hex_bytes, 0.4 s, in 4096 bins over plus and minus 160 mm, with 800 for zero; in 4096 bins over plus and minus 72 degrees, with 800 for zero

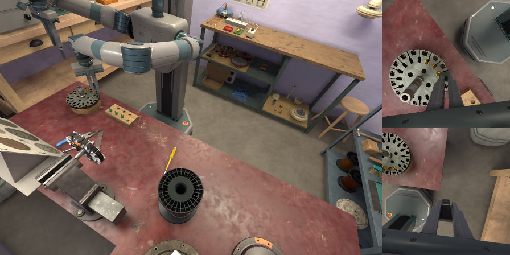R -669 518 971, 0 100 0, -89 -1 46, 25. L -445 666 788, 0 100 0, 84 0 54, 9. Base. Camera 747, 10 75 65, 99 -13 0

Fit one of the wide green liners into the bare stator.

800800800800800800E0680D8008008027F2800DE9800800800
